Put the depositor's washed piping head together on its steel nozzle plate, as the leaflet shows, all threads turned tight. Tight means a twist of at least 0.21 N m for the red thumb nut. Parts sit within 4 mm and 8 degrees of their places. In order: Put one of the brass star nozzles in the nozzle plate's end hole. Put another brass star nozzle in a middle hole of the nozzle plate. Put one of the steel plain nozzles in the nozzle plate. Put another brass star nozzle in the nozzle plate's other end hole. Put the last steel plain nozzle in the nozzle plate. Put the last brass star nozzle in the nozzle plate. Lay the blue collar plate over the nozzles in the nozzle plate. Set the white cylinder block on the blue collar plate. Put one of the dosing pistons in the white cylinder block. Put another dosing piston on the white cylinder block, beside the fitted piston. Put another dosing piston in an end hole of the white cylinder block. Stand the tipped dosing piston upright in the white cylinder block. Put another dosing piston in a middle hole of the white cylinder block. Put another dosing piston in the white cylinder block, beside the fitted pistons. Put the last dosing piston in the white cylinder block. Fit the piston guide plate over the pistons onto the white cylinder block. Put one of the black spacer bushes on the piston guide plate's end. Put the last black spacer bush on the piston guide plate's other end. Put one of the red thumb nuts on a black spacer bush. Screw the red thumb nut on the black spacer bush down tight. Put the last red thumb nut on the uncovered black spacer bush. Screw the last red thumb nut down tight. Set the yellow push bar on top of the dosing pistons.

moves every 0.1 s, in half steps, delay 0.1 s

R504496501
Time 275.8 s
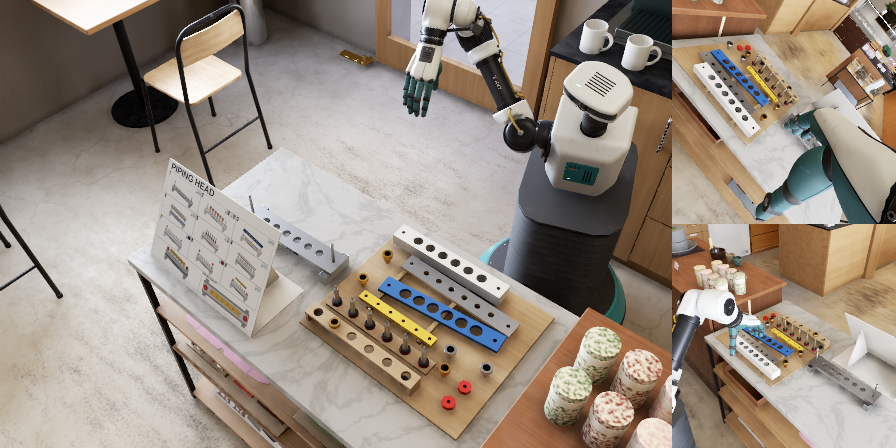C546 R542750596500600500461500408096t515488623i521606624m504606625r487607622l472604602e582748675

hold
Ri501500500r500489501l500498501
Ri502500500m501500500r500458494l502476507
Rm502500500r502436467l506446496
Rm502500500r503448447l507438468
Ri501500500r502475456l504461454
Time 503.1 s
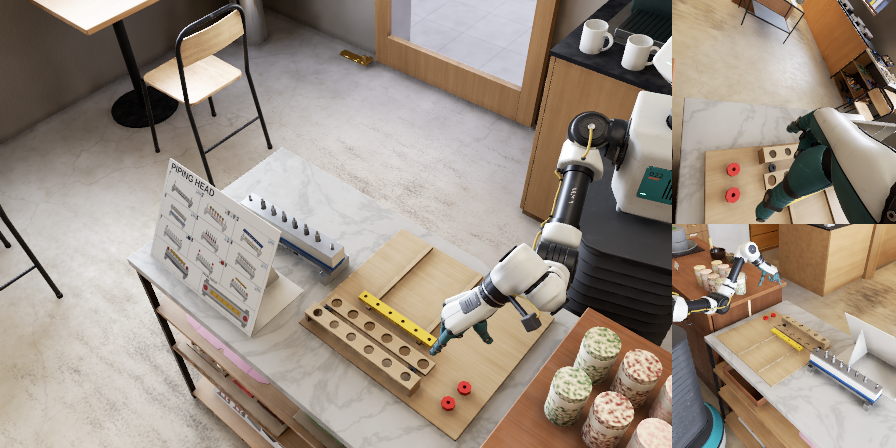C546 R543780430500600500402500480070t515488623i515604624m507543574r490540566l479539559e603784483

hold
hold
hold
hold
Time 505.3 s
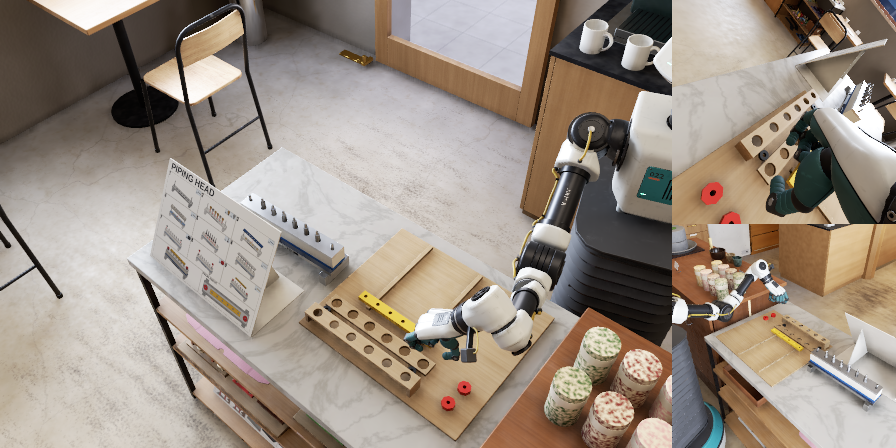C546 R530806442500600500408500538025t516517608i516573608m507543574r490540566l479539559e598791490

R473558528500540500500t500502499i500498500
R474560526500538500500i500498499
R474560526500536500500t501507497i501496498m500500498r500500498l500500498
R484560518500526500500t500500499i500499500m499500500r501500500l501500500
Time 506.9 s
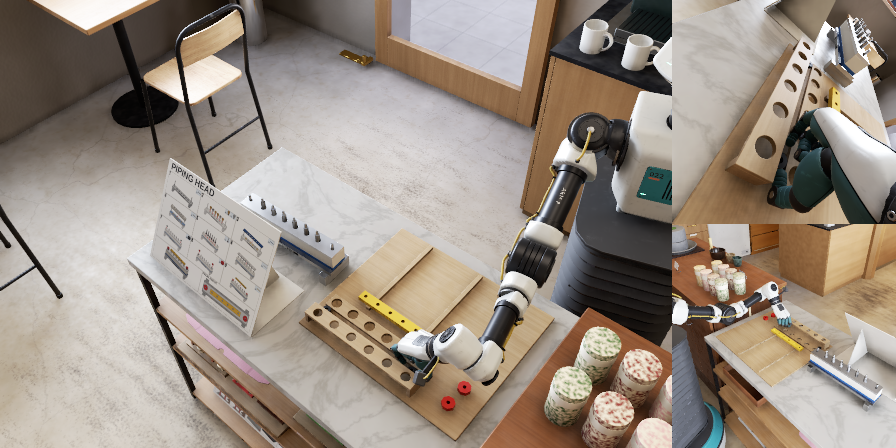C546 R522836450499600500428499570018t516523607i517571608m506543574r490540566l479539560e593793493

R502504501500484500500
R503498502500468500500i501495500
R502496504500460500500i501495500
R502498504500458500500t500501500i501495500
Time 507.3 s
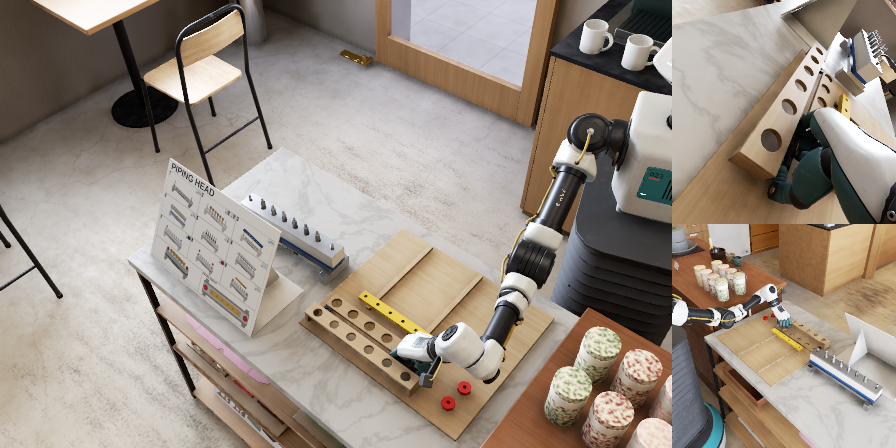C546 R522838450500600500418500558012t518527607i517566608m506543574r490540566l479539560e594797496

R502498504500460500500t498502500i500495500
R504500500500458500500t496504500i501495500
R502502497502454501500t493505500i501495500
R500504496504450500500t493499500i500499499
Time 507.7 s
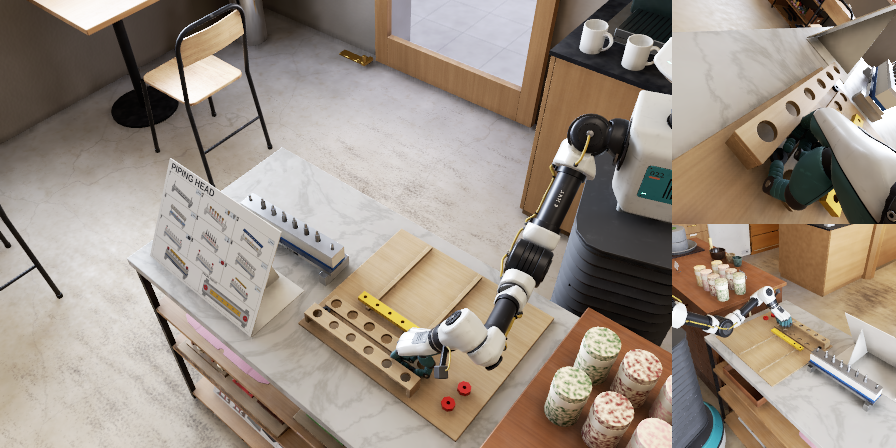C546 R522837451499600498406500535006t525530606i518561609m506543574r490540566l479539560e596805503

R500508496504450500500t493500500i501496497m500500499r500500499l500500499
R502508497506450499500t490502499i501495497m500500497r500500497l500500497
R506506499506448499500l501500497
R509506501508444498500t489499501m500500497r500500497
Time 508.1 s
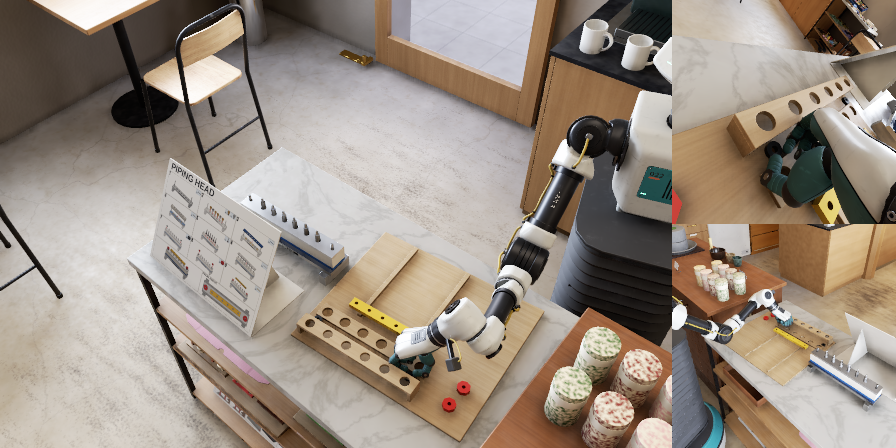C546 R521837450498600496400499509001t529535604i518559607m506543572r490540564l478539558e596811509

R508506503511444497500m500500497r500500497l501501498
R505506503514440497500
R502508504519434496500m500500497r500500497l500500498
R499510506525428497500m500500497l500500498
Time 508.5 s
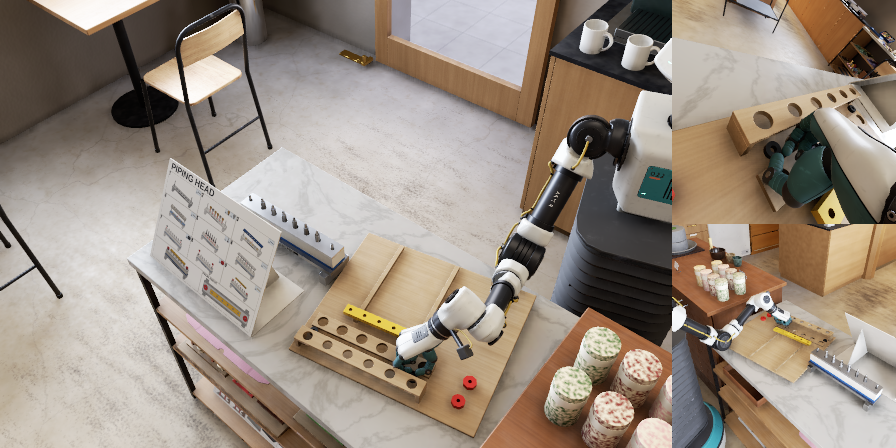C546 R522836449496599489401495486000t528537603i519555607m507543569r490540561l479540555e595815517

R495514508528426496500
R495520508528428494500m500501498r500501498l500501498
R496518500525432490500
R497516498530434490500
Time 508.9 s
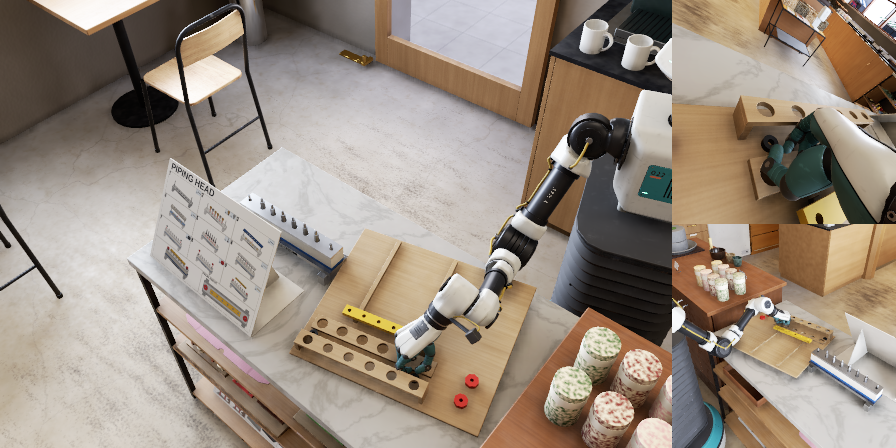C546 R522836451494599487411489456000t534546601i518558611m507544566r490541558l479541553e592818526

R499516494531436491500m500501499r499501499
R499516497530434497500
R497522501530436497500
R494518501528436501500i503485490r500501500
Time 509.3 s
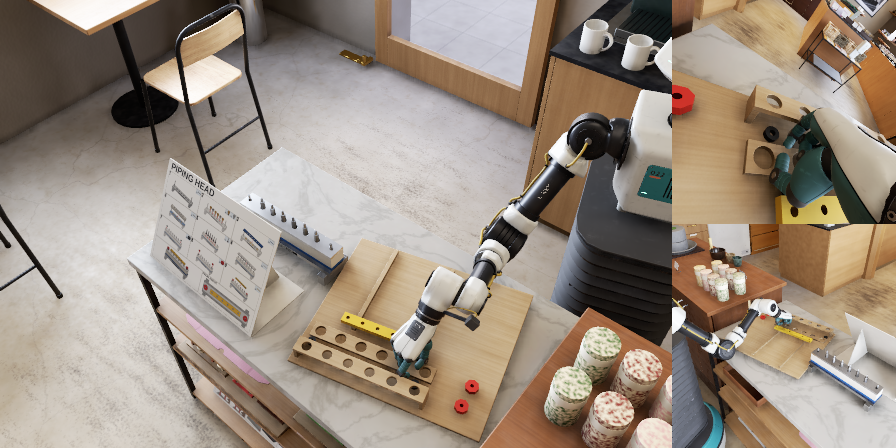C546 R522836450498599489430491429006t520537604i515573616m507545564r490542557l479541552e587816532

R499512502524442499500
R504514500521446497500
R507516500519450496500
R511520497518452494500
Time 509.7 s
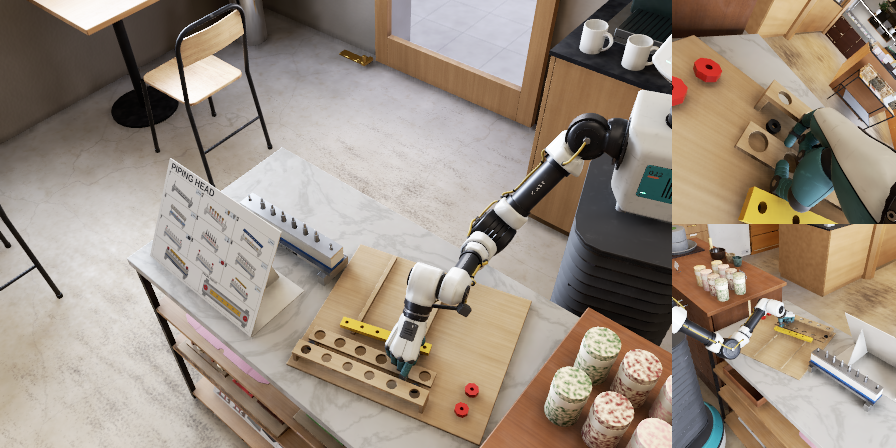C546 R520835450497600493459492409010t518534605i515573615m507545564r490542558l478541552e580812535

R513520499517454496500
R514522500515452495500
R514522500515452495500
R516522501513454494500
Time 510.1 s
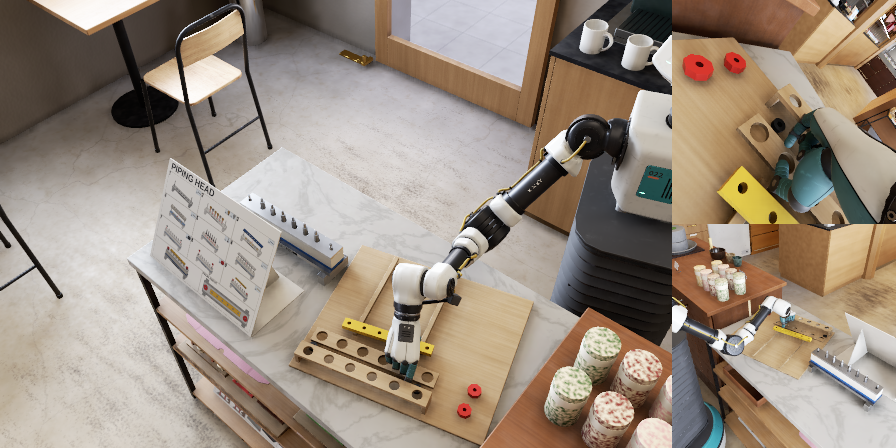C546 R520835450497600494489494401010t518533605i515572615m507545564r490542558l478541552e575807534

R515520502515454495500
R514520504514454497500
R516520505514456497500
R515520507512456496500i503484492
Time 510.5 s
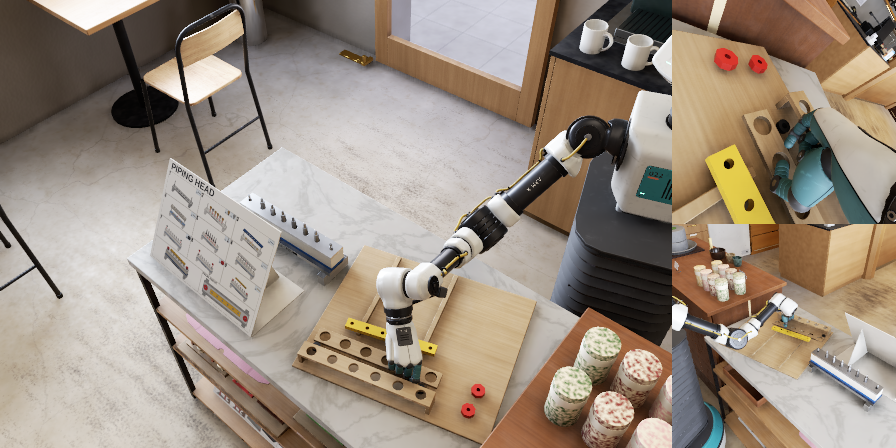C546 R520836449498600495519495402009t518533605i516570613m507545564r490542558l478541552e572802528

R514518508511456497500
R513518510511456497500
R514516511511454497500
R517516511511466497500
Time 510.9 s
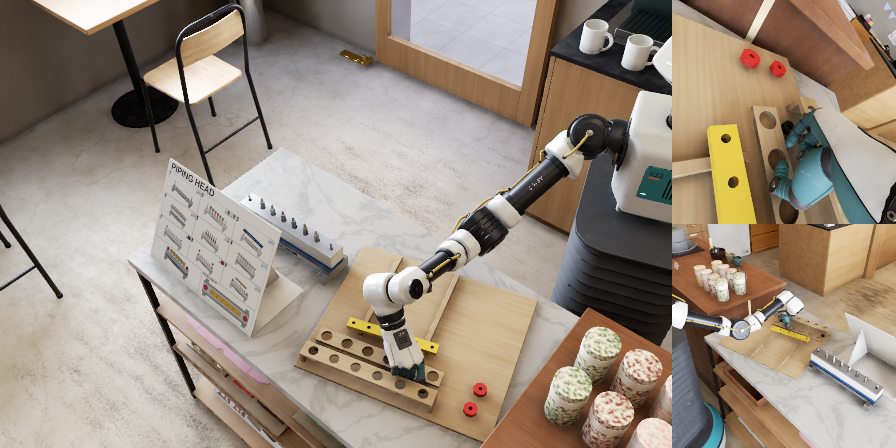C546 R520836449498600496546497411010t518533605i516572612m507545564r490541554l478541552e570794520

hold
R518516509
hold
hold
R503496502500500500500
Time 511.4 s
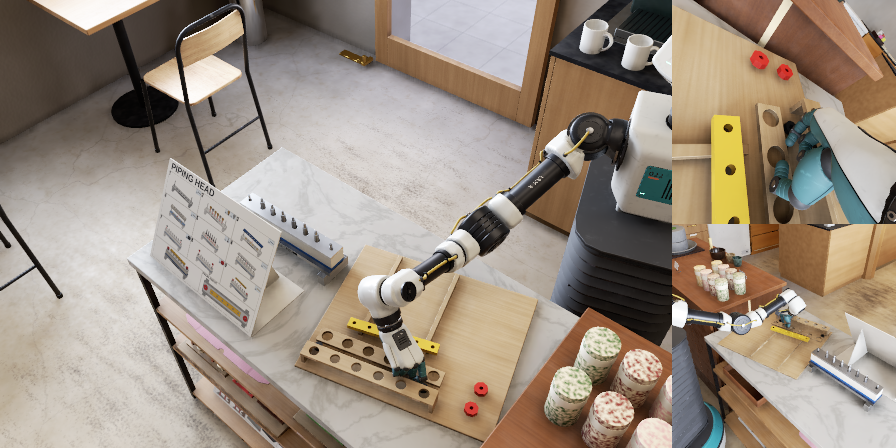C546 R520836449498600495552497415010t518533605i516573612m507545564r490540553l478541552e569789516

hold
R503496502
hold
hold
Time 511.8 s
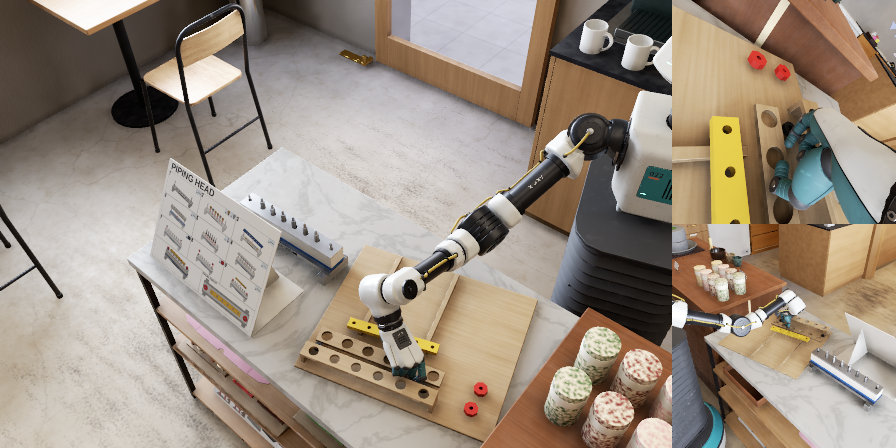C546 R519836449498600493551495414009t518533605i516571612m507545564r490540553l478541552e569791518

hold
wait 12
R505486503i503485494
R505470503i503484493m500499500
R504452505506502499500
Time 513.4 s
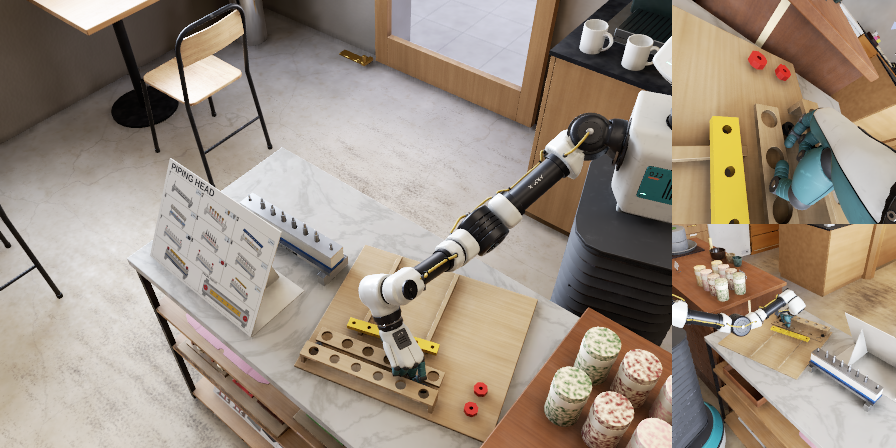C546 R519835449498600493551495414009t518533605i516570613m507545564r490541554l478541552e569790517

R502444508503508499500t499491501i499509499m500499509r500498509l501498507
R498458515501520498500m500498506r500498508
R495478523502532497500t499492501m500500504
R492492524502538497500t499496500i499506501m499500504
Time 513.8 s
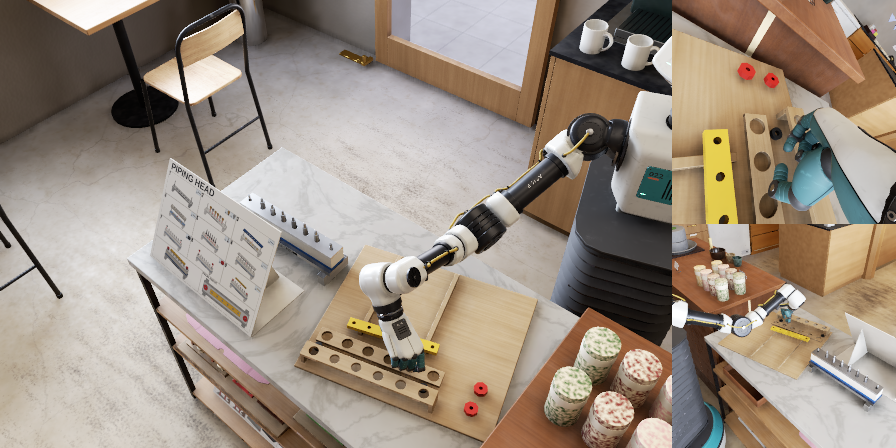C546 R519826450498600495546497411011t517527606i518565607m507543571r490540563l479539558e568791520

R492496524499538497500r500500501
R492496524498540499500m500500503
R492496524500540500500
R492496524501540498500
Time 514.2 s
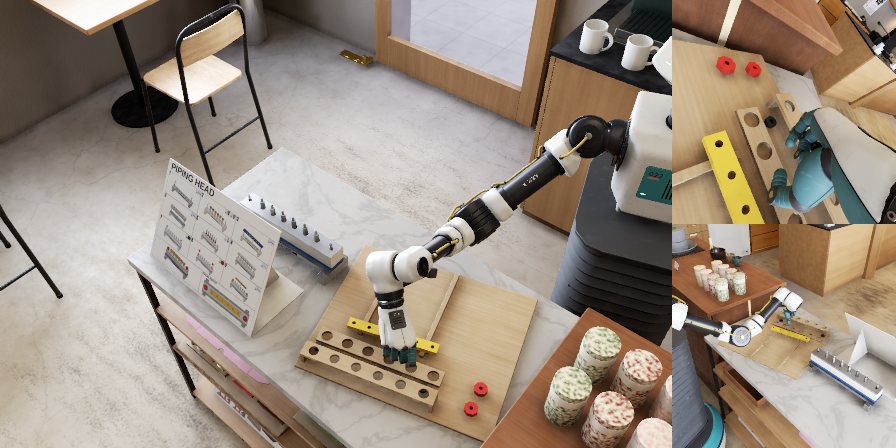C546 R517826455499600496519497402018t517523606i517570608m506543574r490540566l479539559e567797532

R492496524501538498500
R492496524501538498500
R491496525501540498500
R492498524500540500500
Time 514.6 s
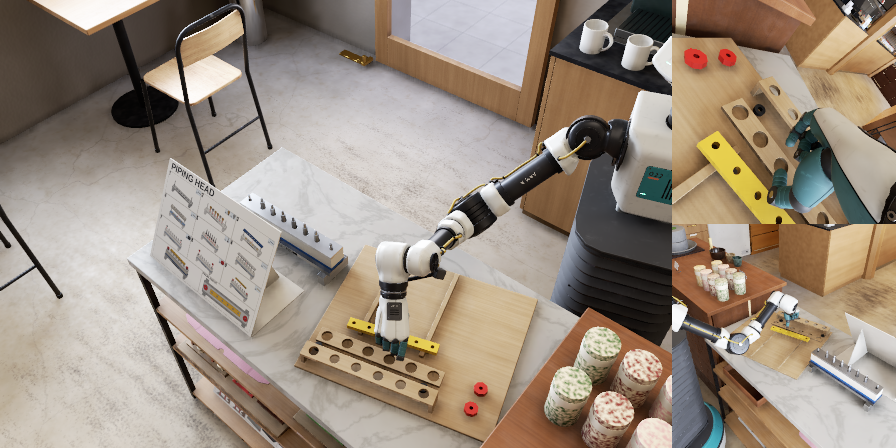C546 R514825460499600497491497400018t517523606i517571608m506543574r490540566l479539559e567800541

R491496522500540500500
R491496522501540498500
R492496524501538498500
R492498524500538500500
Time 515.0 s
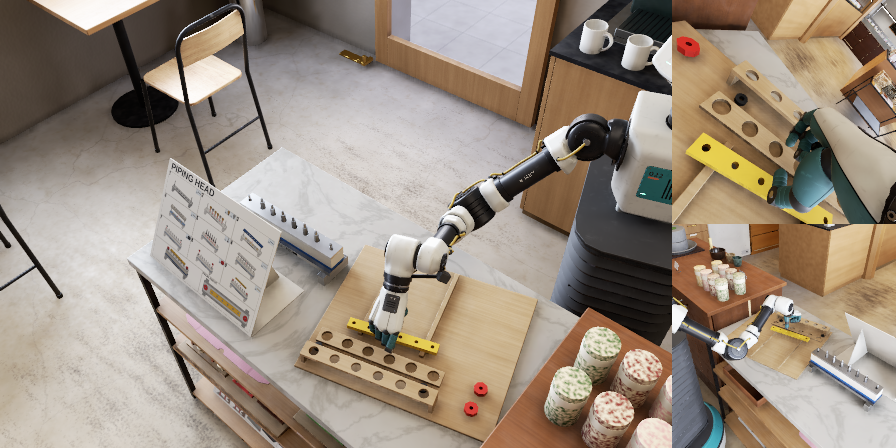C546 R512825465499600498462498408018t517523606i517571608m506543574r490540566l479539559e568802547

R491496525500538500500
R491498525503540499500
R491498522503540499500
R491498522502540501500
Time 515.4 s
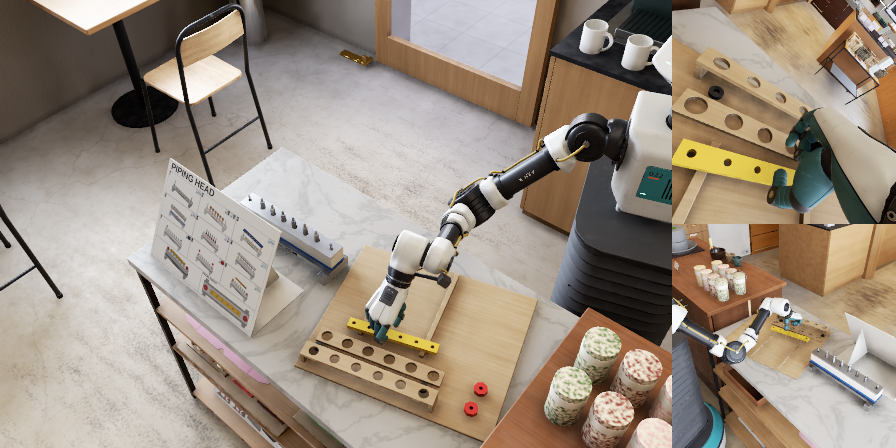C546 R510825470500600499438499422018t517523606i517571608m506543574r490540566l479539559e569804551

R492496524500538500500
R492498524500538500500
R492498524503540499500
R492498524503540499500
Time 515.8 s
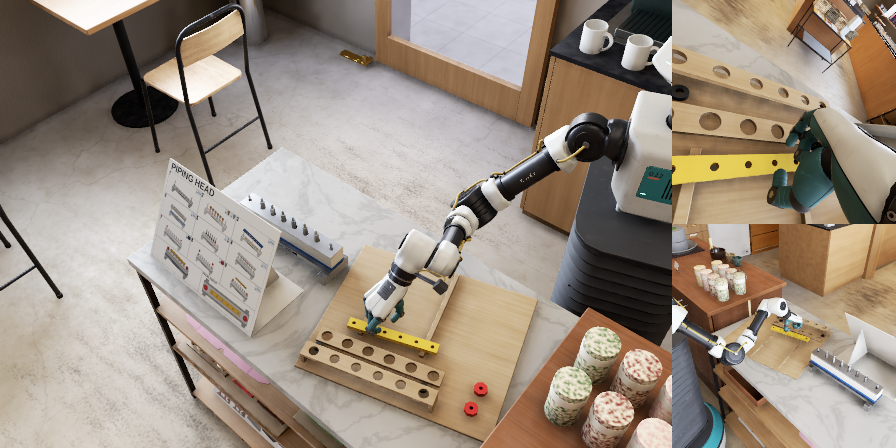C546 R507826474500600499418499442018t517523606i517571608m506543574r490540566l479539559e571806551

R492496524502538501500
R492498524502538501500
R491498522503540499500
R491498522503540499500
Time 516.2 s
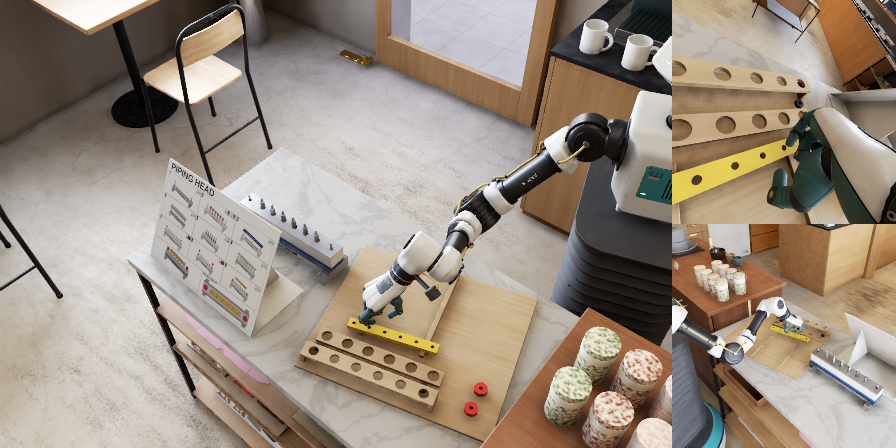C546 R505826479500600500405500468018t517523606i517571608m506543574r490540566l479539559e573808548

R492498524502540501500
R491498525502540501500
R492498524502538501500
R492498524502538501500
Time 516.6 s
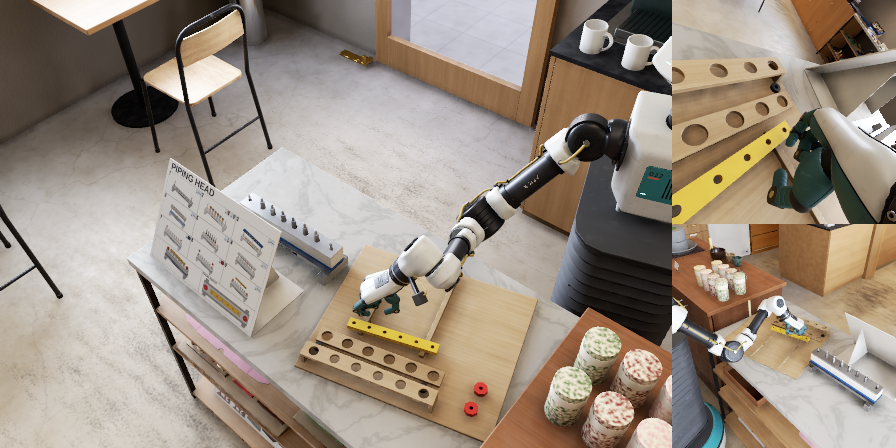C546 R503826484500600501400500497018t517523606i517571608m506543574r490540566l479539559e574808543

R491496522502540501500
R490498524502540501500
R492500524502538501500
R494510520502532501500
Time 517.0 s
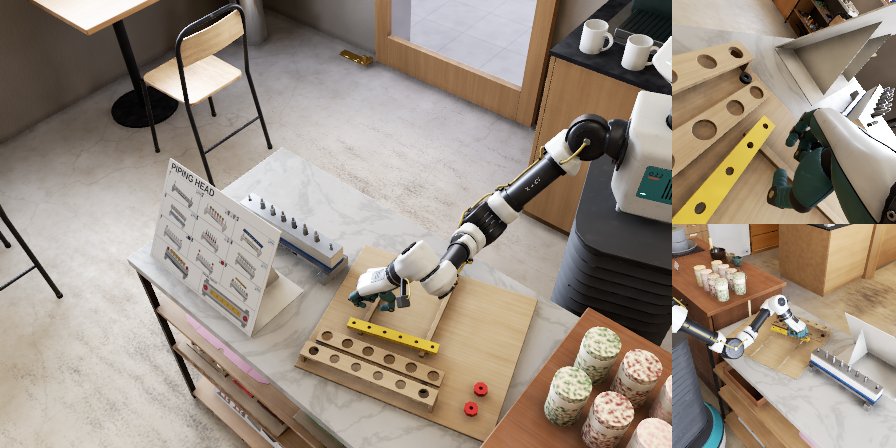C546 R500827489500600501403500525018t517523606i517571608m506543574r490540566l479539559e575808538

R496518514502524501500
R499514509
R502504504500504500500
hold
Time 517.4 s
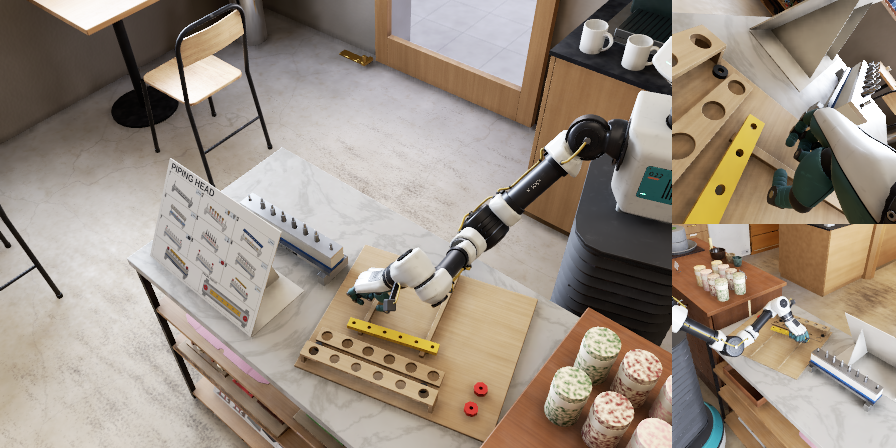C546 R499830492501600502409499542018t517523606i517571608m506543574r490540566l479539559e575808535

hold
R502514504497502501500
R503532507
R503536507497502501500
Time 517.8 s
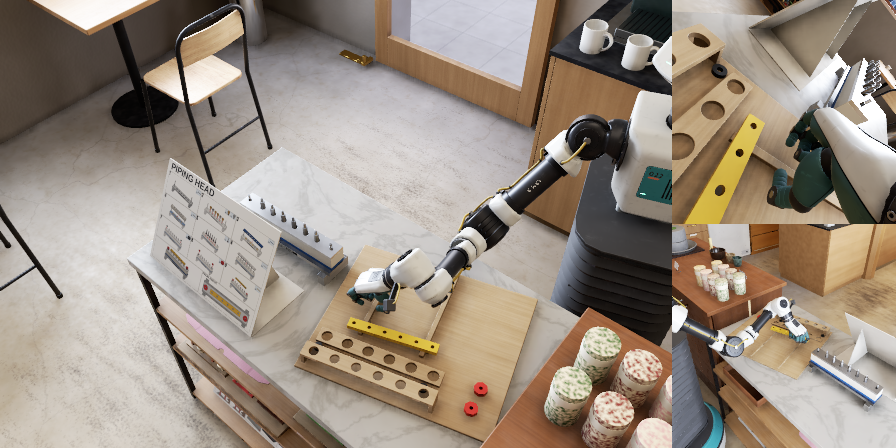C546 R499831492500600502410500543018t517523606i517571608m506543574r490540566l479539559e575808536

R503522502
R504510500
hold
hold
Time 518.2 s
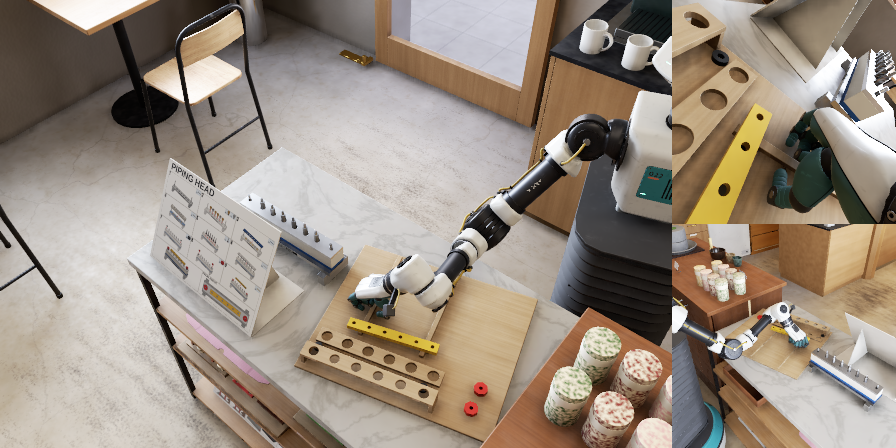C546 R499838493500600500410500544018t517523606i517571608m506543574r490540566l479539559e577810538

Rt501505500i501495500
hold
Ri501495500
Ri500495500
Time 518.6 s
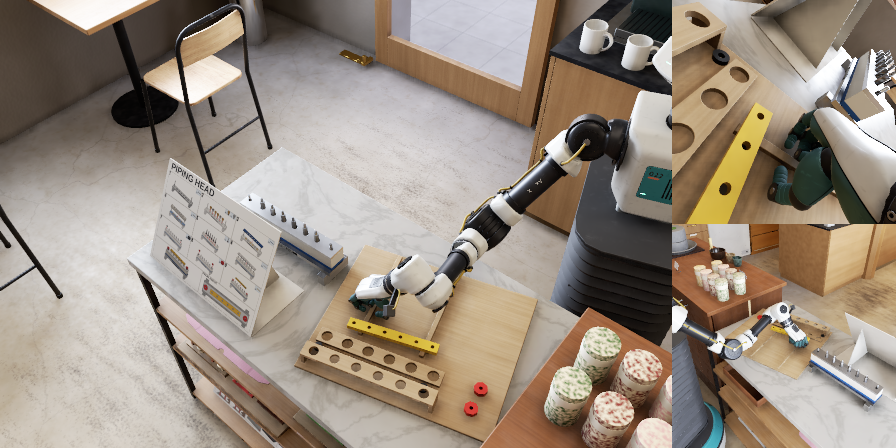C546 R499838493500600500410500544012t517527606i518566608m506543574r490540566l479539559e577810538

R502496501t500501500i500495500
Rt500501500i500495500
Rt500503500i501495500
Rt500504500i501495500
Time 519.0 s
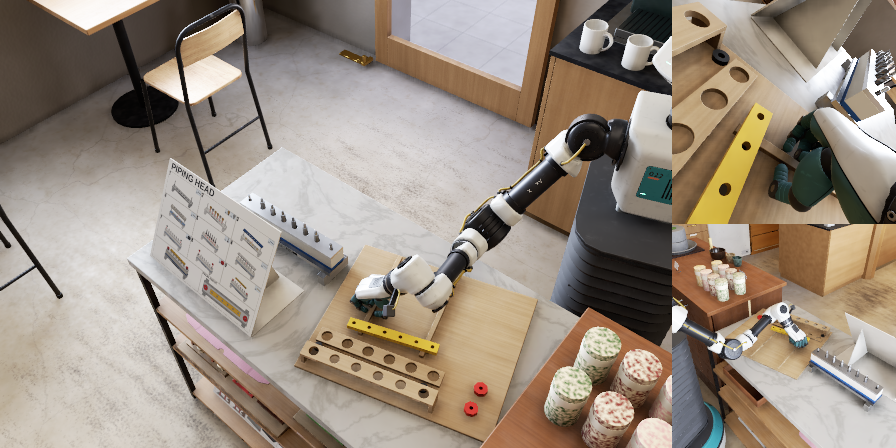C546 R499838493500600500410500544007t517529606i518561608m507543574r490540566l479539559e577810538

Rt500504500i501495500
Rt500504500i500495500
Ri499500500
Rt501503498i501495497m500500499r500500499
Rt501508495i502491494m500500497r500500497l500500498
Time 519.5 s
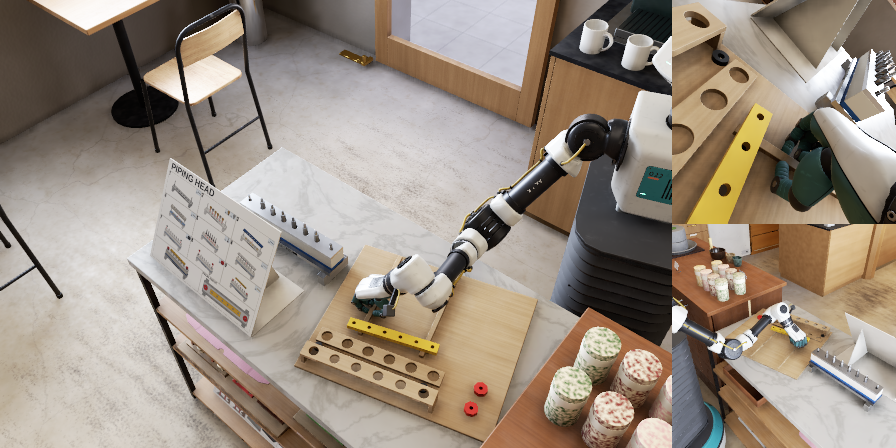C546 R499838493500600500410500544002t517533607i518557609m507543574r490540566l479539559e577810538

Rt502512493i503486491
Rm500500497r500500497l501500497
Rt501513493i503485491m500500497r500500497l501501497
R503496502m500500497
R506496509500504500500m500500497r500500497l500500498
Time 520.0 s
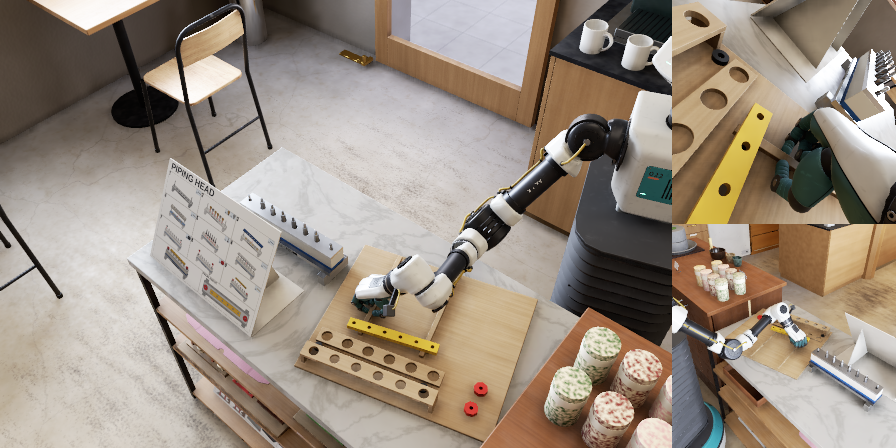C546 R499838493500600500410500543001t518534606i519557608m507543570r490540562l479539556e577810538

R512496519500508500500m500500497r500501497l500500498
R515496528500512500500
R517496534500514500500m500500497r500501498l500501498
R518496535500516500500
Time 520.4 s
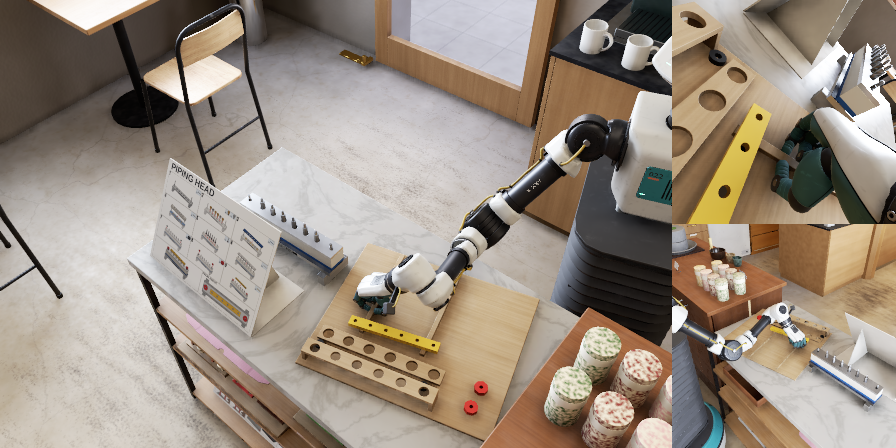C546 R501838495500600500412500548001t518534606i519556608m507543566r490541559l479540553e577811541

R519496533500516500500m500501498r500501498l500501498
R519494531500514500500
R519494531500514500500
R521494530500514500500m500501499r499501499l500501499
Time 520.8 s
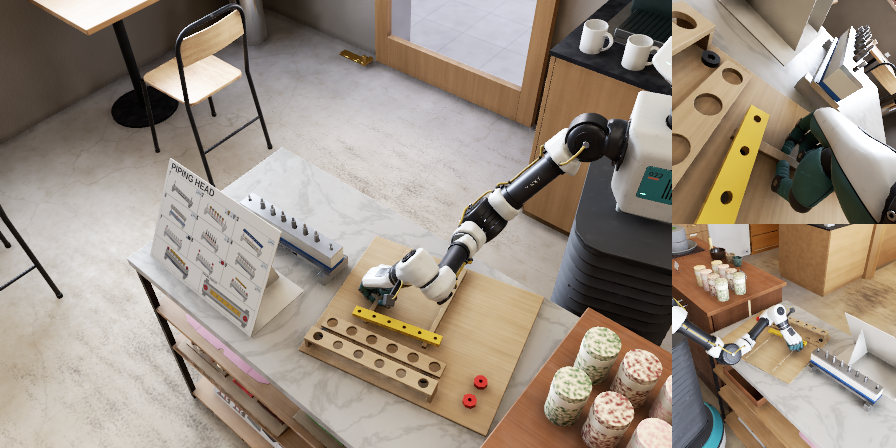C546 R504838501500600500417500556001t517534606i519556609m507544564r490542557l478541551e577811546

R521494530500514500500
R519494526500514500500
R518494521500512500500
R511494512
